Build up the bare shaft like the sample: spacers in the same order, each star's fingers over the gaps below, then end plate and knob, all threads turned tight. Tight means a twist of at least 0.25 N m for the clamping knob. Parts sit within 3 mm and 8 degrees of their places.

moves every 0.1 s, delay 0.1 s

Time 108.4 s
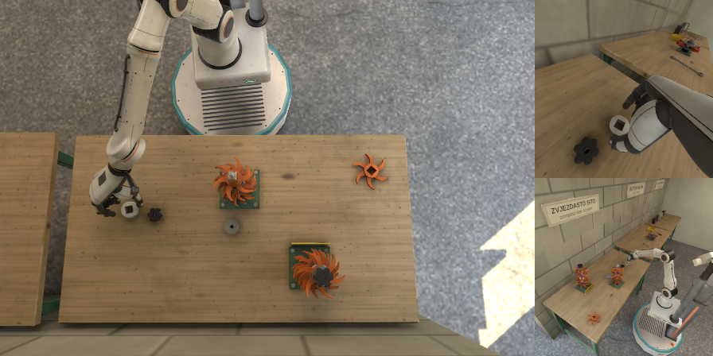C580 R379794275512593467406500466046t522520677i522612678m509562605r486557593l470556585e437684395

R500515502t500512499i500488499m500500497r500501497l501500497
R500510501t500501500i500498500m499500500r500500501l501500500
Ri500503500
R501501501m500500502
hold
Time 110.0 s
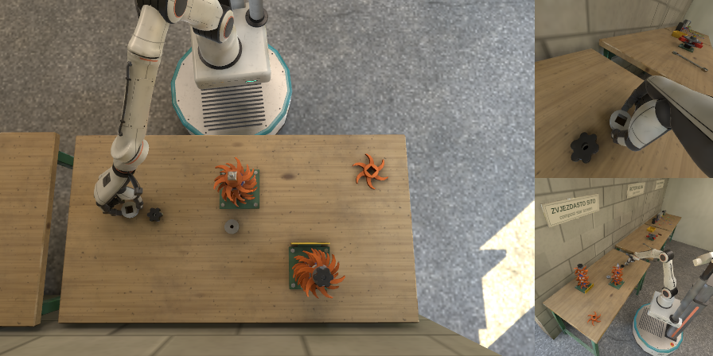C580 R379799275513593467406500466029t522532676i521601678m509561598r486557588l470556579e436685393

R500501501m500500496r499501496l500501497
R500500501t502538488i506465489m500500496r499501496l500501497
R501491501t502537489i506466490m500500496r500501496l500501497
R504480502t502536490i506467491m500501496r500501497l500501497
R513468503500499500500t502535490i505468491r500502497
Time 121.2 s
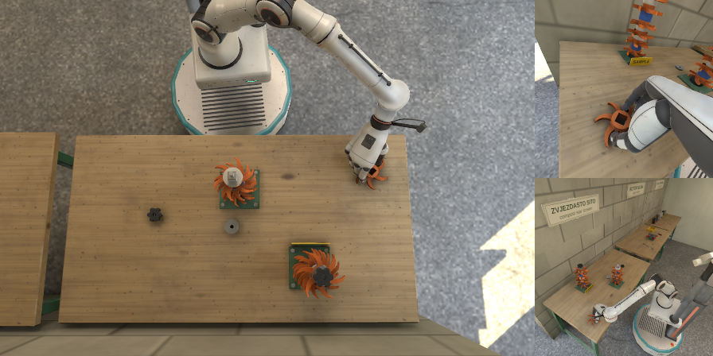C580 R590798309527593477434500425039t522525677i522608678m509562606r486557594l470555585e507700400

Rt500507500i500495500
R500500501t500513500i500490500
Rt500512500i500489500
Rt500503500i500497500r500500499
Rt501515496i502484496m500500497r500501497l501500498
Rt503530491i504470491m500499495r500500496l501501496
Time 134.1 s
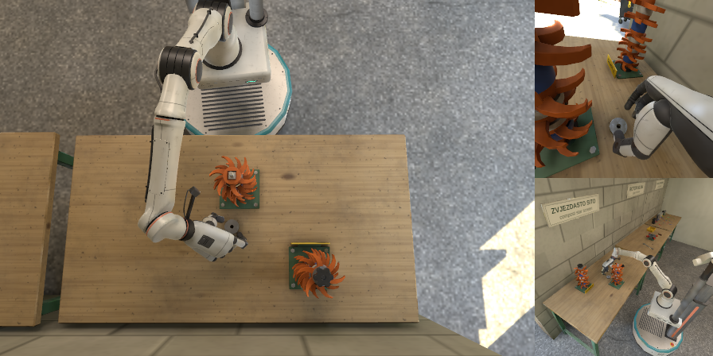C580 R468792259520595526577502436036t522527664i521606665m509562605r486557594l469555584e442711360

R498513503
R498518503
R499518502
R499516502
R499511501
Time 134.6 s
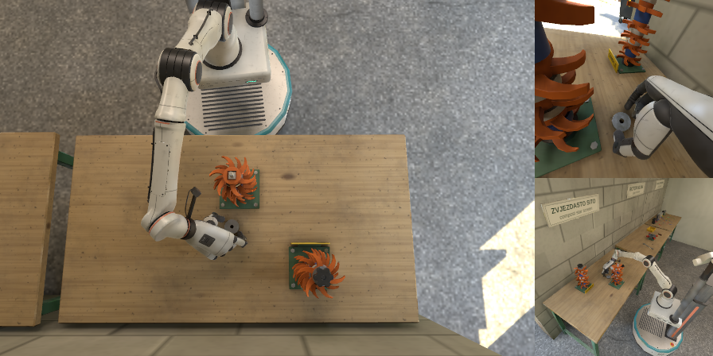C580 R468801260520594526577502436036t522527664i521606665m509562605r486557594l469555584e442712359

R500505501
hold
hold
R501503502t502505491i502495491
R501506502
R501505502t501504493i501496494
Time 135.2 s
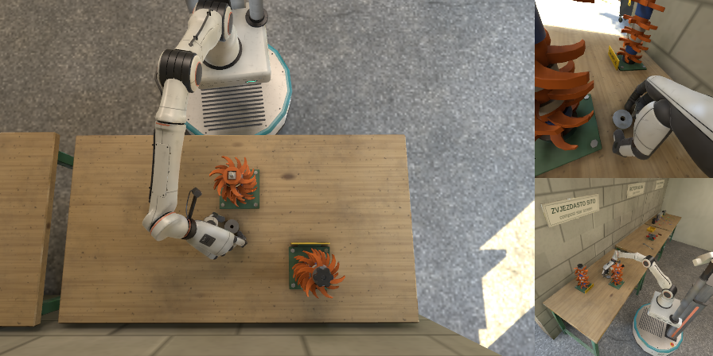C580 R467803260519595526577502436033t522529661i522604662m509562605r486557594l469555584e442713359

R501502502t500503498i500496499
Rt500503500i500495500
R500500501i500501500
Rt500498502i500499500
R500500501t500507499i501491497m500500498r500500498l501501499
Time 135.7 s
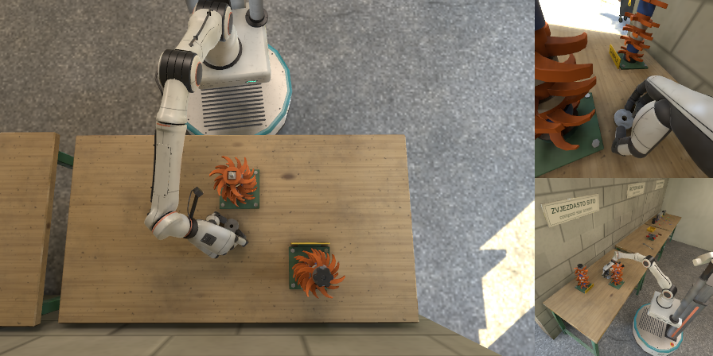C580 R468805261520595526577502436026t523534655i524599656m509562605r486557594l469555584e442713359

Rt501516496i503482493m500500495r500500496l501501496
Rt502524492i504478490r500500496
Rt502523493i504480491m500500495r500500496l501501496
Rt502524490i504477490m500500496r500500496l501501497
Rm500500496r500500496l501501497
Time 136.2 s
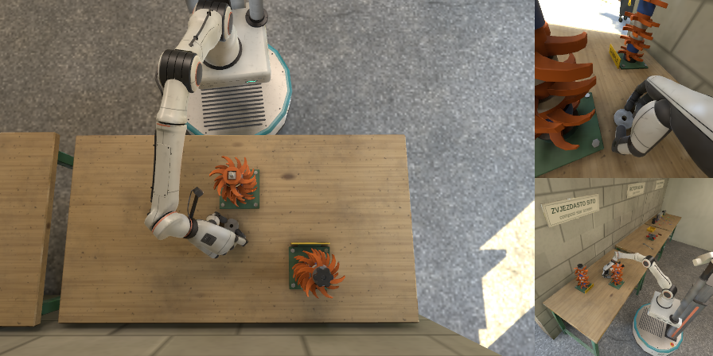C580 R468805261520595526577502436023t523535655i524596656m509562599r486557589l470557579e442713359

Rm500500496r499501496l500501497
Rm500500496r499501496l500501497
Rm500500496r500501496l500501497
R500498501m500500496r500501496l500501497
R499489501500501500500
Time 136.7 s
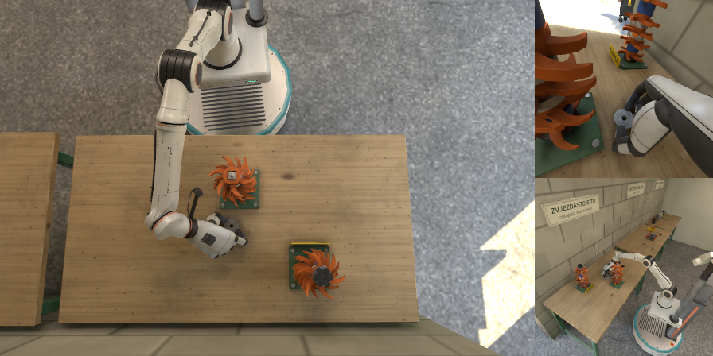C580 R468805261520595526577501436023t523535655i524596656m509562593r486558583l470558575e442713359

R498478502500502500500i504477490m500502498r499502498l500501498
R492465505500505500500
R485458508500509500500
R478454510500513500500r500502499
R474454512500516500500
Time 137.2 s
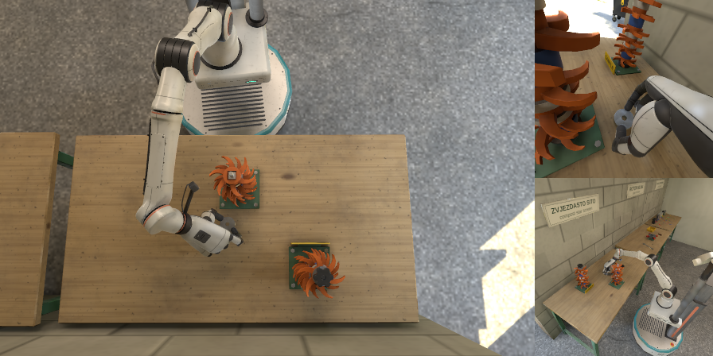C580 R465792262522595524572501430024t523535655i524596656m509564589r486560580l469560572e441705365

R473455513500517500500
R475454513501516500500
R478453513501516501500
R481452512500517501500
R487450511500516501500
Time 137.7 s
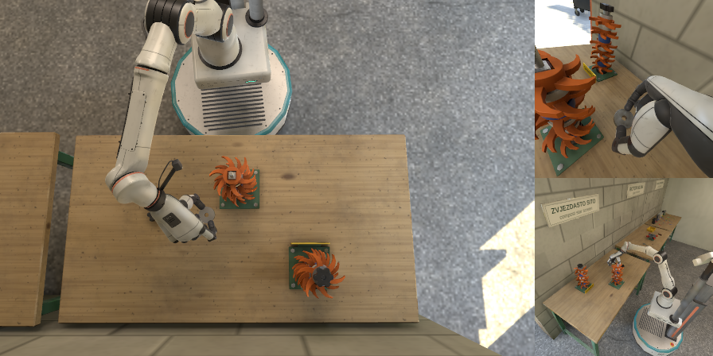C580 R450765269529594515543501410024t523535655i524596656m509564589r486561579l469560572e441687388

R492448510501516501500
R502448508501516500500
R510450508500516500500
R517456512500516501500
R521464516500517501500
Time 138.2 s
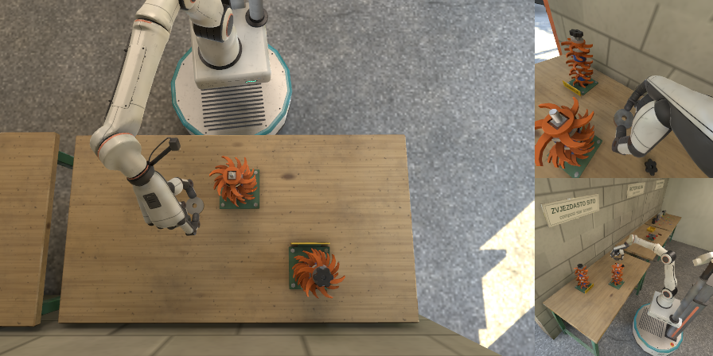C580 R450738273533594506513501401024t523535655i524596656m509564589r486561579l469560572e447679404

R524472520500517501500
R525479523500517500500
R526484525500517500500
R527487526501517500500
R528490526501518500500
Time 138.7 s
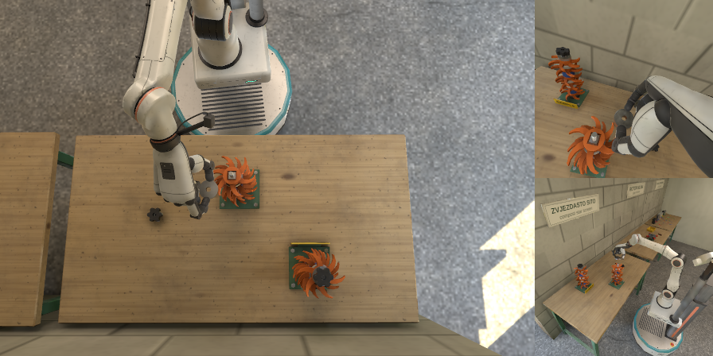C580 R462726282533594495483501401024t523535655i524596656m509564589r486561579l469560572e452676422

R527493524501517500500
R520500519501512500500
R513507512501507500500
R505508505501503500500
hold
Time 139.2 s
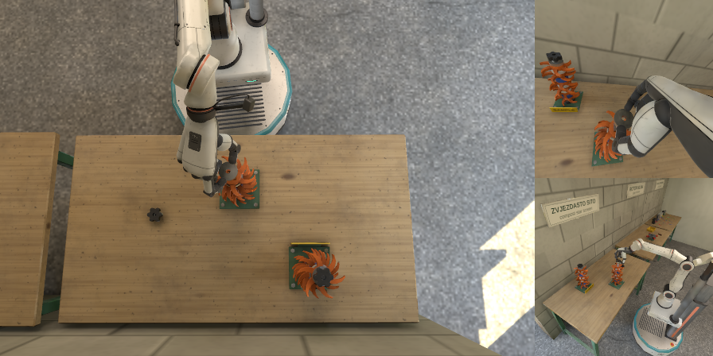C580 R474725293530594487458501409024t523535655i524596656m509564589r486561579l469560572e452675436

hold
R500499501
R500500501
R500502499499500500500
R499505498498500500500
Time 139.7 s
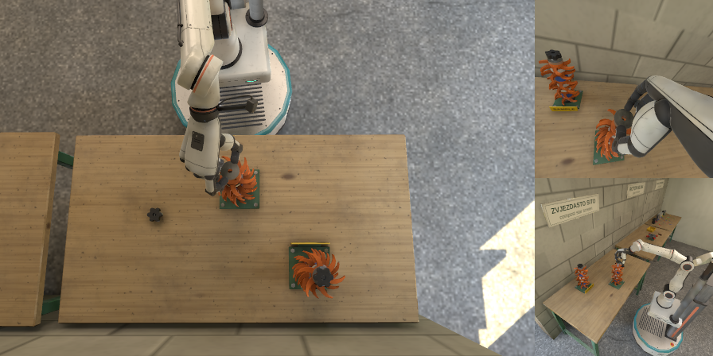C580 R474726293530594487458501409024t523535655i524596656m509564589r486561579l469560572e452675436

R499506499
R499506500499500500500
R500505501
R500504501
R499502501
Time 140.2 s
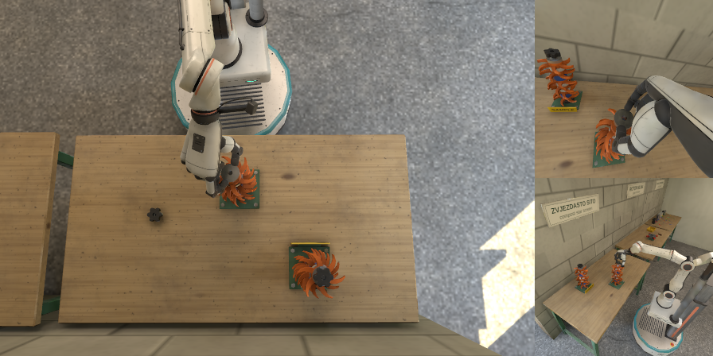C580 R474729292530594485458499409024t523535655i524596656m509564589r486561579l469560572e452675437

hold
hold
hold
R500505500
R500511501500500501500
R500513501
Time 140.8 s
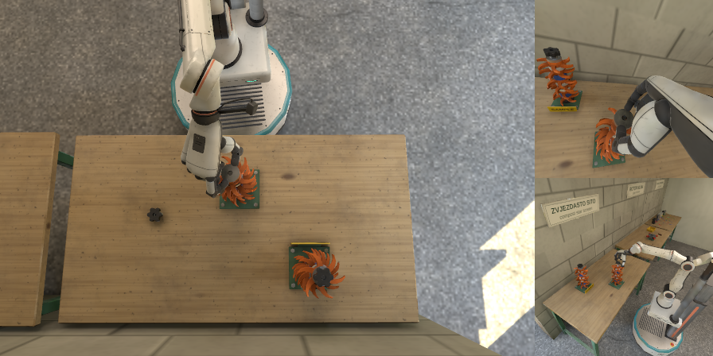C580 R474731292530594485458499409024t523535655i524596656m509564589r486561579l469560572e452675437

R499511501
R499509500
R499506501
R500503501t503524490i504477491
hold
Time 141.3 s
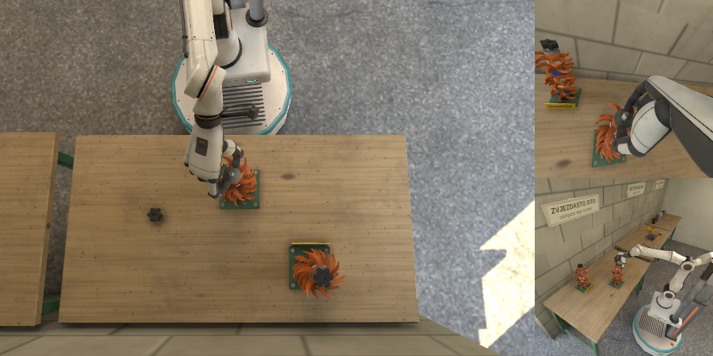C580 R474737292529594485458499409024t523535655i524596656m509564589r486561579l469560572e452675437

hold
hold
R499499501t501513495i502488496
R498498501t499500500i500499500
R498497501t500499500i500501500
R498496501t500498500i500502500
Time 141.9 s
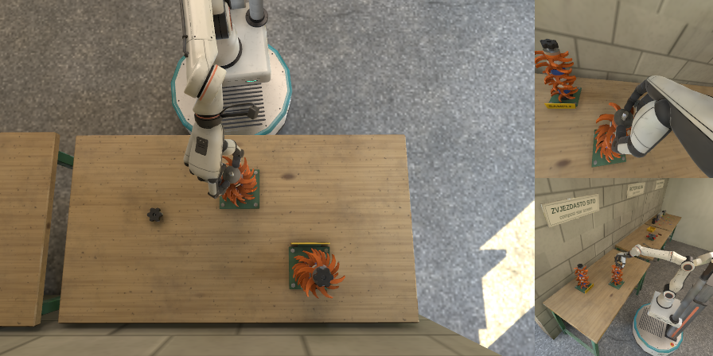C580 R474737292529594485458499409024t524535655i524596657m509564589r486561579l469560572e452675437

R498496501t500498500i500502500
R499496501t500497501i500503500
R500491501t496493509i498508508m500498506r500499502l500499502
R500485501t496496507m500499508r500497509l501497508
R500482500t498498505m500500508r500498506l501498505
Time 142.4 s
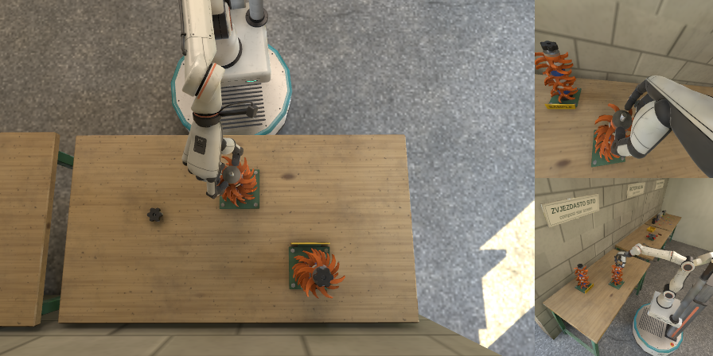C580 R474733293529594485458499409034t521528661i522604662m509563593r486560581l469559573e452675437

R500483500m500500508r500499504l501498507
R499489501t501500500m500499507r500497505l501499506
R499496501t501499500m500499506
Rr500499504
Rr500501502l500499501
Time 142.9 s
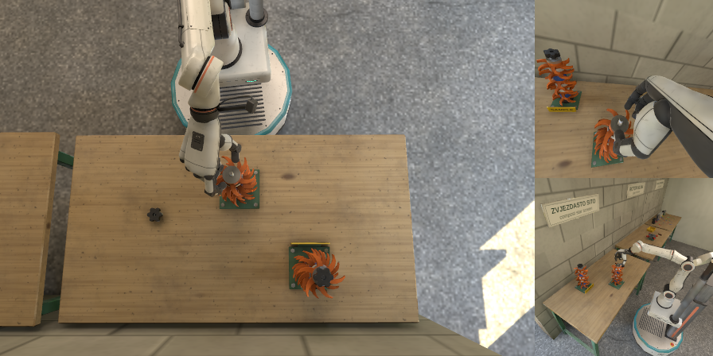C580 R474728293529594485458499409036t521527663i522606665m509562605r486556591l470556584e452675437

Rr500501502
Rr500501502l500500501
hold
R500500500
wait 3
Rt500499501i499502502
Rt501491507i498511509
Rt504477513i499526513
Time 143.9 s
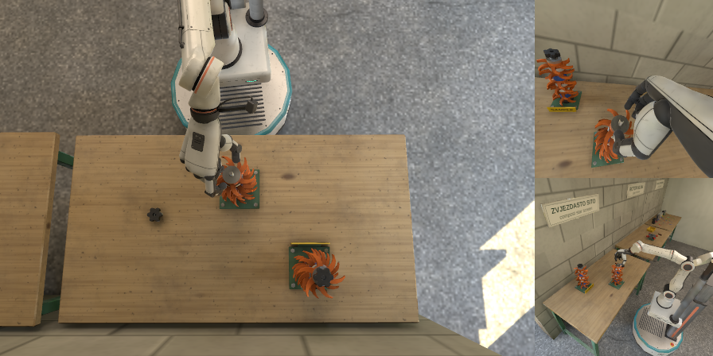C580 R474728292529594485458499409038t522526664i521608667m509562605r486557594l469556585e452675437

Rt498470511i501530509
Rt498470504i502523503
Rt500483500i501513499
Rt500491498i500508498
Ri500504499
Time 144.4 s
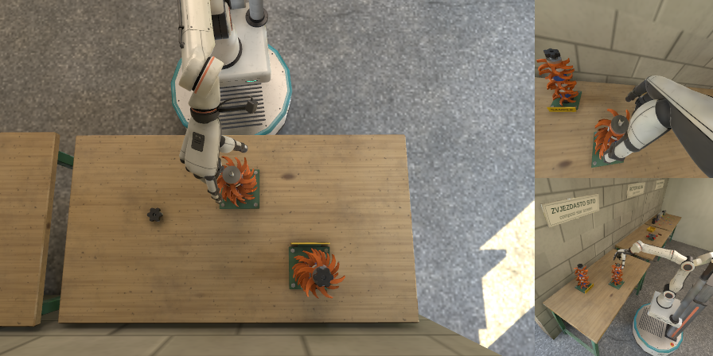C580 R474728292529594485458499409096t522487676i521646677m509562605r486557594l469556585e452675437

hold
hold
Rt500499500
R499494501t500510502i500495502
R498484500t500516502i500489502
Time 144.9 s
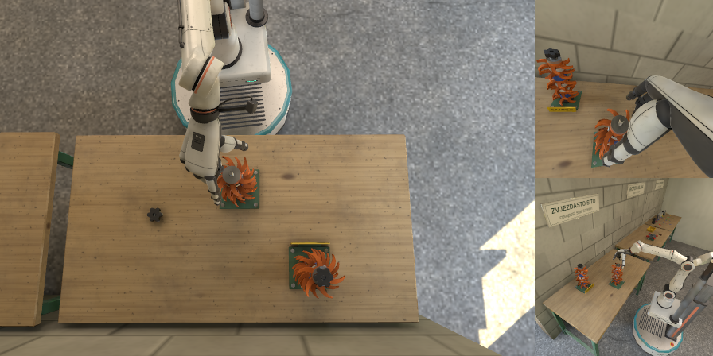C580 R474728292529594485458499409100t521484675i521649676m509562605r486557594l469556585e452675437

R487481497500503500500t500515501i500490502
R471487492500507501500t500510499i500490500
R459498488501510501500t500509500i500489500
R455507486501511500500t500512500i500490500
R454516486501511501500t500513500i500489500
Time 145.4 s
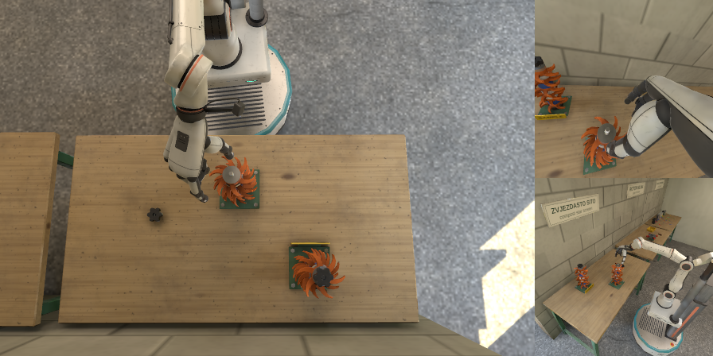C580 R460723288527595483448500415068t521506677i522629678m509562605r486557594l469556585e453675433

R455521487500511501500t500510500i500490500
R457525488500511502500t500508500i500490500
R459529489500511502500t500502500i500491500
R461533489501510502500t500502500i500496500
R463535489501509501500i500497500
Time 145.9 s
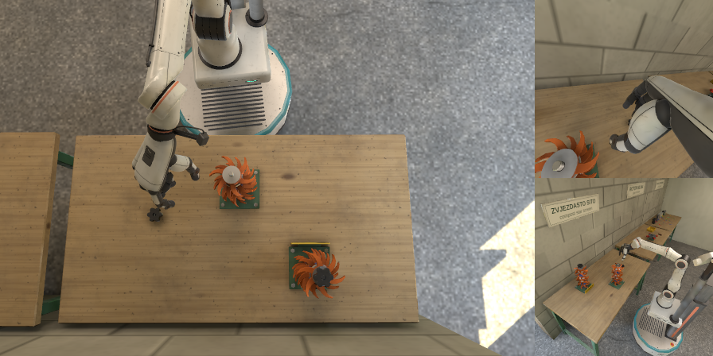C580 R437736281522595480432500426047t521519677i522614678m509562605r486557594l469556585e452675424

R465537489500509501500t501512499i501488499m500500497r500500497l501500497
R467538490500509502500t500501500i500498500m499500500r499500500l501500500
R468541491500509502500m500500501r500500501
R470541491500508501500i499506500r500500502
R470542492500508501500
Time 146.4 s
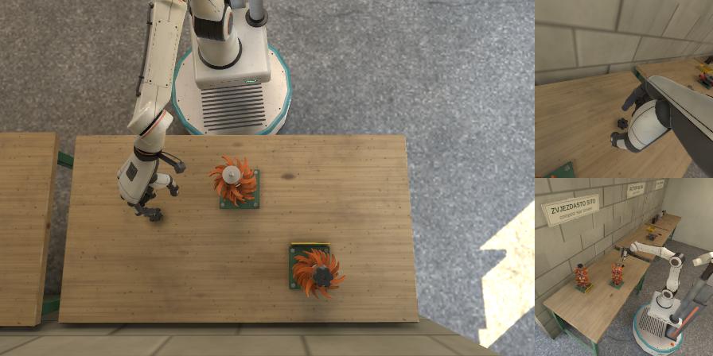C580 R418756275518596478422501438043t522522677i522610678m509562605r486557593l470556585e449677413

R471542492500507501500
R473543492500507501500
R476543493500507502500
R482539495500505502500
R490531498499503501500
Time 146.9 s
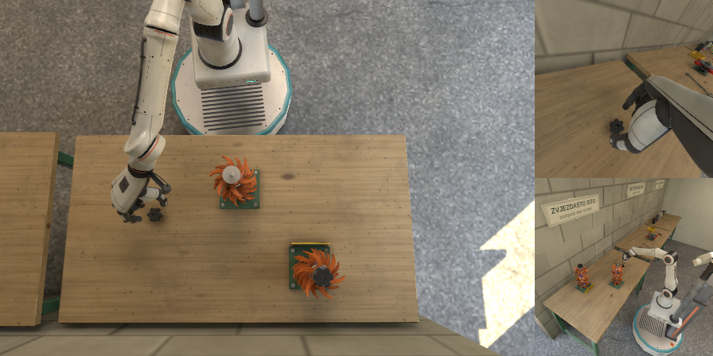C580 R403780271515596477415501448045t521521677i521612678m509562605r486557594l470556585e444681399

R497519500
R500508501
R501500500
hold
hold
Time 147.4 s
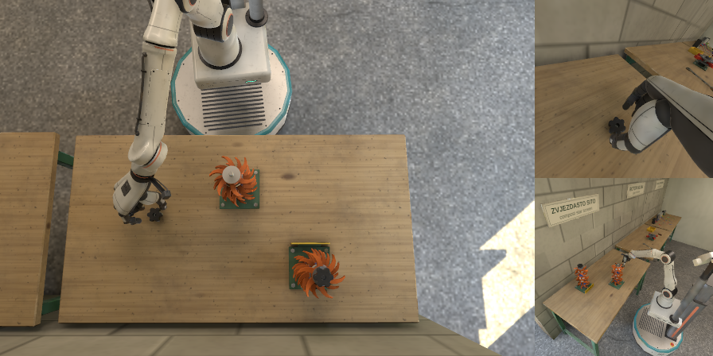C580 R402787270514596476414500449045t521521677i521612678m509562605r486557594l470556585e444682397

hold
hold
hold
R501498501
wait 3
R500506501t500503500
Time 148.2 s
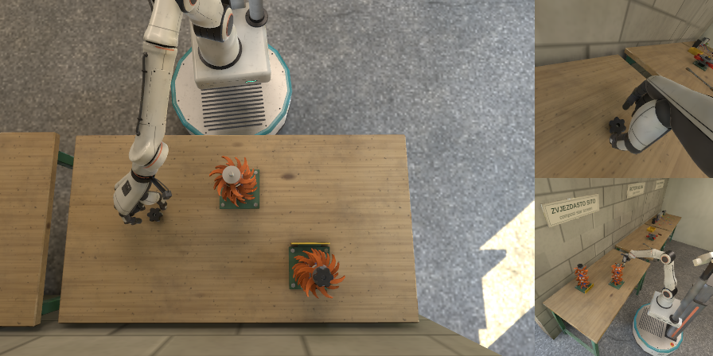C580 R402787270514596476414500449045t521521677i521612678m509562605r486557594l470556585e444682397

R500514501t500510499i500492499m500500499r500500499l500500498
R500520502t500504500i500498500m499500500r499500500l500500499
R500519502500501500500t500505500i500495500r499500500
R500515502t500498500i500500501m500500501r500500501l500500501
R500509501i500499500
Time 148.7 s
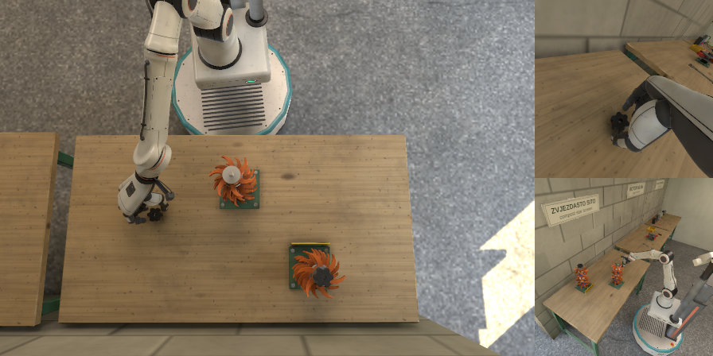C580 R402796270514596476413500450035t522528677i521607678m508562605r485557594l470556584e443684394

R500504501
R500501501
hold
hold
Rt500503500i500498500
R500500501t500508500i500492500
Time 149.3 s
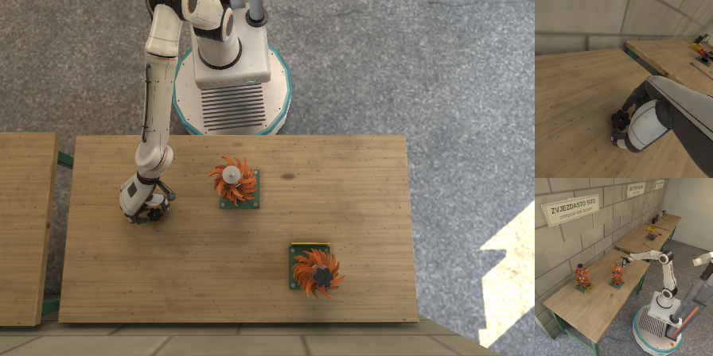C580 R402797271514596476413500450038t521526676i521607678m509562606r486557594l469556585e443684393

Rt500512500i500488500
Rt500511500i500488500
Rt500499500i500499500
Rt500509498i501490498m500500498r500500498l501500498
Rt502524493i503476492m500499495r500500496l501500496
Rt503538487i505464486r500500496
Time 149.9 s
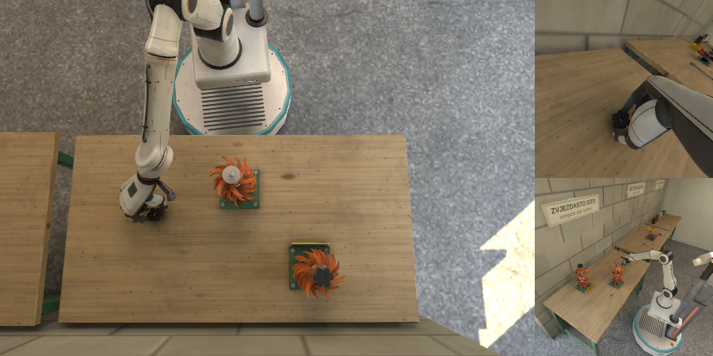C580 R402797271514596476413500450021t521537676i522595678m509562605r486557593l470556584e443684393

Rt504536488m500500495r500500496l501501496
Rt503537487i506465487m500500495r500500496l501501496
Rt503534489i506467489r500500496
Rt502527492i504474492m500500496r500501496l500501497
R500497500t502519495i503481495m500500496r500501496l500501497
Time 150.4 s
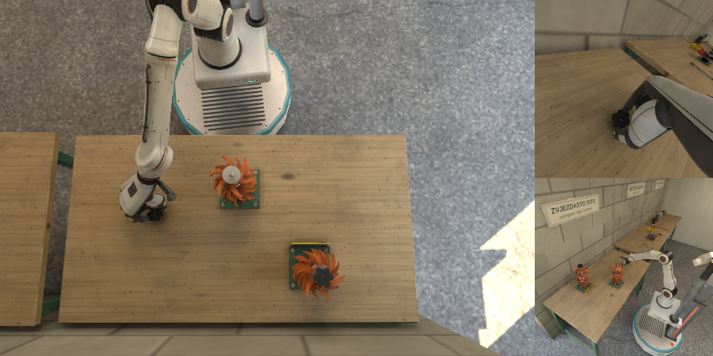C580 R402797271514596476413500450018t521538676i522594677m509562596r486557586l470557577e443684393

R501488501t501515497i502484496m500500496r500501496l500501497
R503476502500499500500m500500496r499501496l500501497
R510464504500496500500t502518495i503482495m500501496l500501497
R518458506500493500500t502519495r499502498l500501498
R525455508500490500500t502523494i503478494m500502498
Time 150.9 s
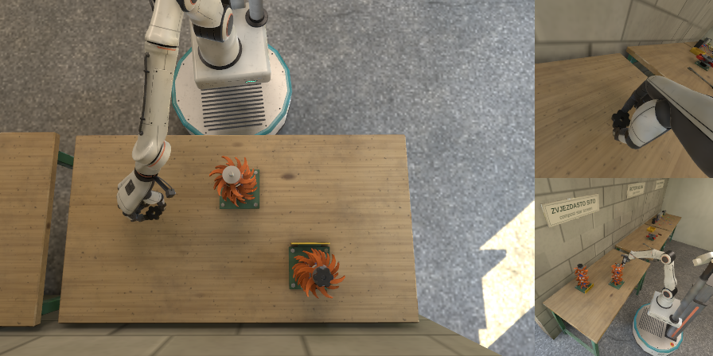C580 R406784272515596477416500446020t521538676i522595678m509562590r486558580l469559572e445681401

R529455510500489500500t502526493i503474492r500502499
R531454510500488499500t503530491i504471490r500502499
R532456510501488499500t503533489i505467488
R532456510501487499500t504537487i507464486
R533456510500487499500
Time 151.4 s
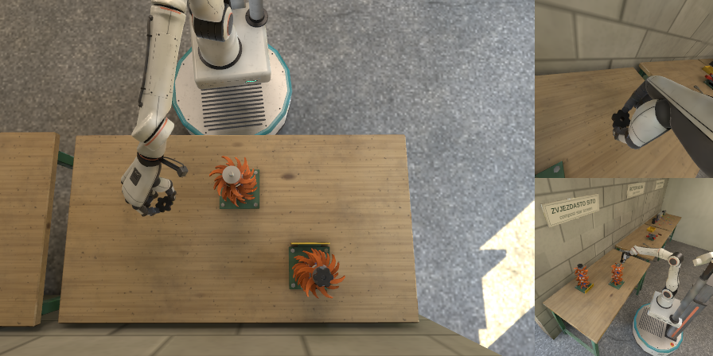C580 R421762276518596480428499431019t521538676i521594677m509564589r486561579l469559572e449677413

R533456510500487499500i505464486
R533457511501487499500
R534457511501487499500
R535458511501487499500
R537460511500486499500t504536488i506465487
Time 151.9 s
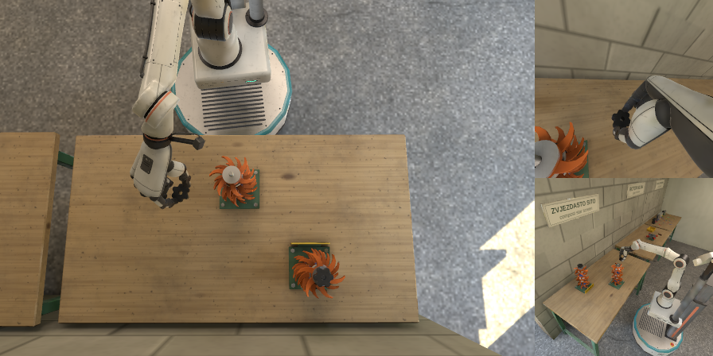C580 R441737283522596486447500415019t521539676i521594677m509564589r486561579l469559572e452675426

R539462512500485499500
R541465513501484499500t504534488i506466488
R543469513501483499500
R545473513500482499500t504533489i506468489
R542479513500484499500
